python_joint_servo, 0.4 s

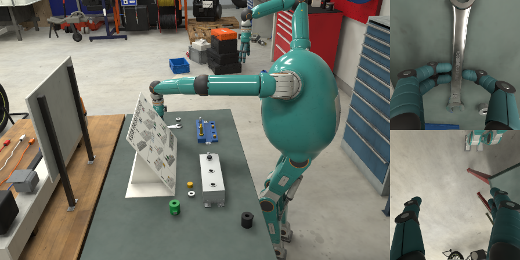R joints 5 140 18 117 -41 76 123, 323 -298 258, 0 0 -100, 0 100 0, 126, tips 0 -75 146, 12 74 147, -12 74 147. L joints 95 39 -99 43 -69 74 -43, 628 249 -1, 0 0 -100, 47 -88 0, 17, tips 0 21 129, 12 -14 131, -12 -14 130. Torso joints 477. Base. Camera -147 1553 830, 35 -80 -49, -92 -38 -4
right.servo_j([0.091, 2.451, 0.309, 2.048, -0.710, 1.320, 2.144])
right.gripper.move(0.126)
right.move_thumb(0.000, -0.075, 0.146)
right.move_index(0.012, 0.074, 0.147)
right.move_middle(-0.012, 0.074, 0.147)
left.servo_j([1.652, 0.685, -1.722, 0.743, -1.203, 1.284, -0.746])
left.gripper.move(0.017)
left.move_thumb(0.000, 0.021, 0.129)
left.move_index(0.012, -0.014, 0.131)
left.move_middle(-0.012, -0.014, 0.130)
torso.move(0.477)
base.move(0.000, 0.000, 0.000)

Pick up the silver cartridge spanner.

right.servo_j([0.095, 2.450, 0.309, 2.049, -0.710, 1.322, 2.144])
left.servo_j([1.656, 0.687, -1.721, 0.750, -1.202, 1.284, -0.742])
left.gripper.move(0.000)
left.move_thumb(0.000, 0.011, 0.126)
left.move_index(0.012, -0.007, 0.127)
left.move_middle(-0.012, -0.007, 0.127)
